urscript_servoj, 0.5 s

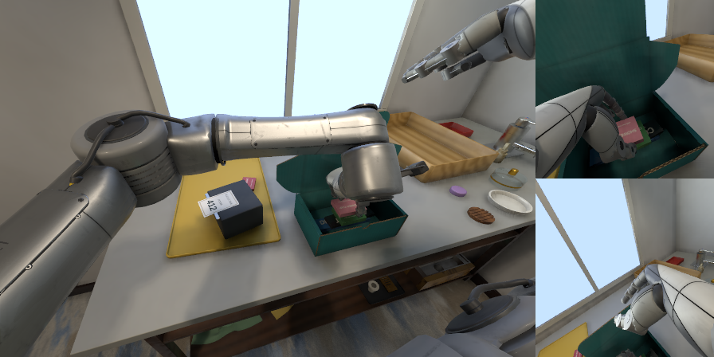R joints 11 89 58 124 -96 105 -78, 402 -413 381, 64 41 -64, 54 -84 0, 12, tips 15 30 134, 16 71 135, 7 47 80, -11 44 72. L joints 105 -5 -69 81 -125 79 -69, 406 -378 85, -4 -36 -93, -99 13 0, 29, tips 13 -19 134, 17 -80 135, 7 -48 68, -11 -47 60. Torso joints 553. Base. Head -22 38. Camera 134 -37 464, 73 -30 -62, -38 -92 0
servoj([0.1891, 1.5511, 1.0036, 2.1587, -1.6814, 1.8348, -1.3626]) # right
rq_move(225) # right
set_thumb([0.015, 0.030, 0.134]) # right
set_index([0.016, 0.071, 0.135]) # right
set_middle([0.007, 0.047, 0.080]) # right
set_ring([-0.011, 0.044, 0.072]) # right
servoj([1.8252, -0.0870, -1.2085, 1.4216, -2.1769, 1.3851, -1.2116]) # left
rq_move(184) # left
set_thumb([0.013, -0.019, 0.134]) # left
set_index([0.017, -0.080, 0.135]) # left
set_middle([0.007, -0.048, 0.068]) # left
set_ring([-0.011, -0.047, 0.060]) # left
set_torso([0.553])
set_base([0.000, 0.000, 0.0000])
set_head([-0.3919, 0.6647])

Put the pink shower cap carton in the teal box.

servoj([0.1894, 1.5499, 1.0048, 2.1590, -1.6812, 1.8353, -1.3632]) # right
rq_move(224) # right
set_thumb([0.016, 0.030, 0.134]) # right
set_index([0.016, 0.071, 0.136]) # right
set_ring([-0.011, 0.044, 0.071]) # right
servoj([1.7870, -0.0998, -1.2531, 1.4231, -2.2134, 1.3504, -1.1828]) # left
rq_move(222) # left
set_thumb([0.012, -0.029, 0.132]) # left
set_index([0.018, -0.070, 0.134]) # left
set_ring([-0.011, -0.046, 0.060]) # left
set_base([0.000, 0.000, 0.0003])
